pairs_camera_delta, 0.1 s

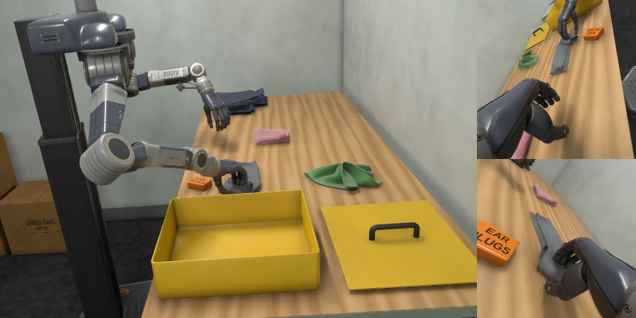R -26 91 1421, 25 78 57, 55 -60 58, 43, tips 15 19 124, 21 77 125, 4 78 125, -12 75 122, -28 76 110. L -95 -131 1777, 11 94 32, -53 -21 82, 49, tips 15 -15 124, 21 -79 125, 4 -79 125, -12 -80 122, -28 -82 110. Base. Camera 639, -8 -92 -38

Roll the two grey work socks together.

R: position x=+3 y=+2 z=+4 rotation rx=+1.4 ry=+0.3 rz=-1.0 grip=-8 thumb thumb_x=+1 thumb_y=+6 thumb_z=-1 index index_x=+0 index_y=-3 index_z=-1 middle middle_x=+0 middle_y=-2 middle_z=+0 ring ring_x=+0 ring_y=-3 ring_z=+0 little little_x=+0 little_y=-3 little_z=+0 | L: position x=+1 y=+0 z=+0 grip=-1 thumb thumb_x=+0 thumb_y=-1 thumb_z=+0 index index_x=+0 index_y=+0 index_z=+0 middle middle_x=+0 middle_y=+0 middle_z=+0 ring ring_x=+0 ring_y=+0 ring_z=+0 little little_x=+0 little_y=+0 little_z=+0 | base forward=+0 left=+0 turn_left=+0.0
